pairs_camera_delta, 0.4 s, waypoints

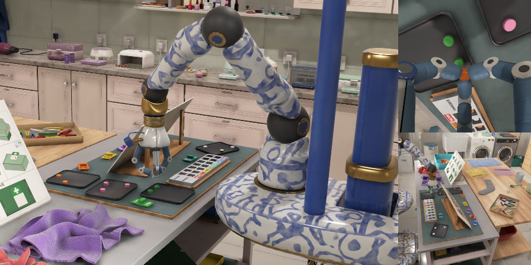R -131 124 1635, -4 97 25, -24 -25 94, 9, tips 0 -13 131, 11 7 131, -10 6 131. Base. Camera 608, 4 -96 -26

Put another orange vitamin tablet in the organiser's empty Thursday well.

position x=+96 y=-19 z=+112 rotation rx=+0.7 ry=-13.2 rz=-3.3 grip=-9 thumb thumb_x=+0 thumb_y=+6 thumb_z=-4 index index_x=-9 index_y=-5 index_z=-7 middle middle_x=+9 middle_y=-5 middle_z=-7 | base forward=+0 left=+0 turn_left=+0.0
